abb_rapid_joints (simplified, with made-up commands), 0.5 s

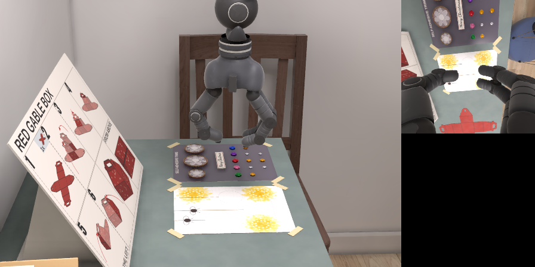R joints -29 124 11 123 -56 13 9, 574 -511 920, -1 0 -100, -64 77 0, 37, tips 0 -30 159, 15 29 160, -15 29 160. Torso joints 639. Base. Camera 1353 211 1426, -63 -66 -42, -73 69 1
MoveAbsJ [-29.2,124.3,10.8,122.8,-55.7,13.2,9.1], v10, fine, tool0;
g_MoveTo 36.9;
Set_thumb [0.0,-30.5,158.9];
Set_index [15.2,28.9,160.1];
Set_middle [-15.2,28.9,160.1];
Set_torso [638.6];
Set_base [0.0,0.0,0.0];

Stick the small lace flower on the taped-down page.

MoveAbsJ [-31.1,122.6,8.0,120.8,-53.6,10.7,-1.3], v100, fine, tool0;
g_MoveTo 37.1;
Set_thumb [0.0,-30.2,158.9];
Set_index [15.2,28.6,160.3];
Set_middle [-15.2,28.6,160.3];
